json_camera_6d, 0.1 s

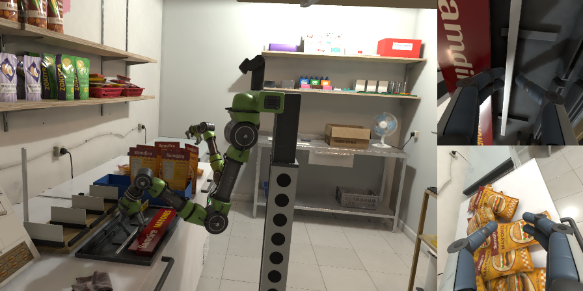R -177 -39 2368, -20 48 85, 86 50 -8, 42, tips 0 -30 146, 12 29 147, -12 29 147. L -350 355 1401, 7 99 15, -99 5 12, 17, tips 0 18 145, 12 -17 147, -12 -17 146. Base. Camera 1477, 6 -98 -17
{"right": {"position": [-0.177, -0.039, 2.368], "rotation": [0.465, -0.721, 0.513, 0.863, 0.498, -0.083], "gripper": 0.042, "thumb": [0.000, -0.030, 0.146], "index": [0.012, 0.029, 0.147], "middle": [-0.012, 0.029, 0.147]}, "left": {"position": [-0.350, 0.355, 1.401], "rotation": [-0.114, 0.162, -0.980, -0.991, 0.047, 0.124], "gripper": 0.017, "thumb": [0.000, 0.018, 0.145], "index": [0.012, -0.017, 0.147], "middle": [-0.012, -0.017, 0.146]}, "base": [0.000, 0.000, 0.000]}

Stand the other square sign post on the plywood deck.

{"right": {"position": [-0.177, -0.039, 2.368], "rotation": [0.465, -0.721, 0.513, 0.863, 0.498, -0.083], "gripper": 0.042, "thumb": [0.000, -0.030, 0.146], "index": [0.012, 0.029, 0.147], "middle": [-0.012, 0.029, 0.146]}, "left": {"position": [-0.350, 0.355, 1.401], "rotation": [-0.114, 0.161, -0.980, -0.991, 0.046, 0.123], "gripper": 0.009, "thumb": [0.000, 0.014, 0.145], "index": [0.012, -0.012, 0.147], "middle": [-0.012, -0.013, 0.146]}, "base": [0.000, 0.000, 0.000]}
